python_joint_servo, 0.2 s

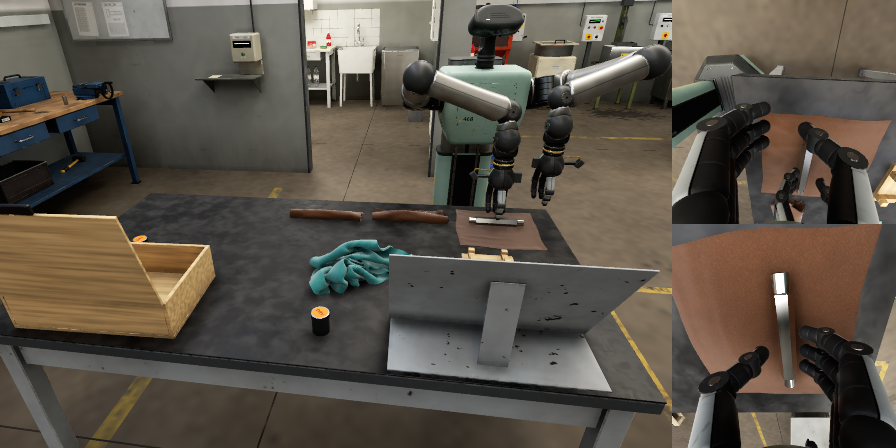R joints 111 11 -112 107 -67 11 12, 469 -6 51, 6 0 -100, -99 12 -6, 34, tips 0 -27 145, 23 26 146, 0 26 146, -23 25 147. L joints 119 33 -116 124 -70 15 -9, 431 146 85, -1 0 -100, 99 -13 -1, 32, tips 0 26 145, 23 -24 146, 0 -24 147, -23 -24 146. Torso joints 690. Base. Camera 1741 -427 666, -88 -7 -46, -6 100 -3
right.servo_j([1.934, 0.193, -1.948, 1.875, -1.176, 0.185, 0.217])
right.gripper.move(0.034)
right.move_thumb(0.000, -0.027, 0.145)
right.move_index(0.023, 0.026, 0.146)
right.move_middle(0.000, 0.026, 0.146)
right.move_ring(-0.023, 0.025, 0.147)
left.servo_j([2.080, 0.580, -2.017, 2.165, -1.215, 0.270, -0.164])
left.gripper.move(0.032)
left.move_thumb(0.000, 0.026, 0.145)
left.move_index(0.023, -0.024, 0.146)
left.move_middle(0.000, -0.024, 0.147)
left.move_ring(-0.023, -0.024, 0.146)
torso.move(0.690)
base.move(0.000, 0.000, 0.000)

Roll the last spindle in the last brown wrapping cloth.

right.servo_j([1.939, 0.257, -1.941, 1.950, -1.184, 0.199, 0.225])
right.gripper.move(0.035)
right.move_thumb(0.000, -0.026, 0.145)
right.move_index(0.023, 0.025, 0.146)
left.servo_j([2.047, 0.537, -2.005, 2.171, -1.201, 0.243, -0.104])
left.gripper.move(0.031)
left.move_index(0.023, -0.025, 0.147)
left.move_middle(0.000, -0.023, 0.146)
